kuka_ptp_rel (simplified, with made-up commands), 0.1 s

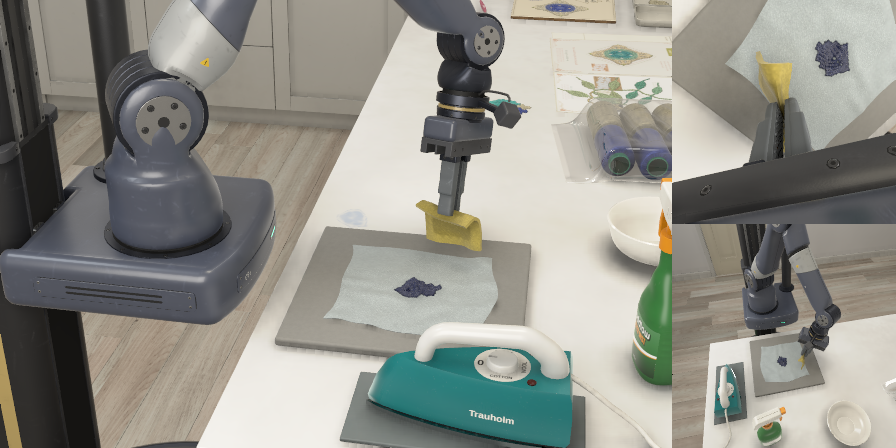R joints -29 39 98 -16 56 64, 411 135 94, -6 -29 -96, -41 -87 29, 5. Torso joints 463. Camera 527 -1145 747, -18 86 -47, 98 20 -1

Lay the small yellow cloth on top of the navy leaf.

PTP_REL {A1 0.61, A2 -0.06, A3 1.38, A4 -1.41, A5 -0.54, A6 -2.88}
GRIP(7.2)
